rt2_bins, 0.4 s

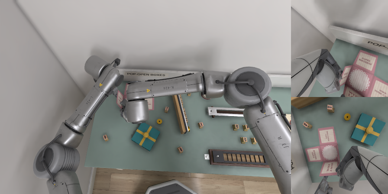R 664 147 90, 79 46 -40, -35 -20 -92, 0, tips 23 48 87, 19 52 134, 6 47 80, -11 44 71. L 727 170 71, -41 -37 -83, -62 -56 55, 0, tips 22 -47 87, 19 -52 135, 7 -47 80, -11 -44 72. Base. Camera 323 110 784, 45 -10 -89, -24 -97 -1

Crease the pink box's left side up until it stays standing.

0 128 128 128 128 128 128 255 128 128 128 128 128 128 128 128 128 128 128 128 122 107 125 119 138 155 255 128 128 128 128 128 128 128 128 128 128 128 128 128 128 128
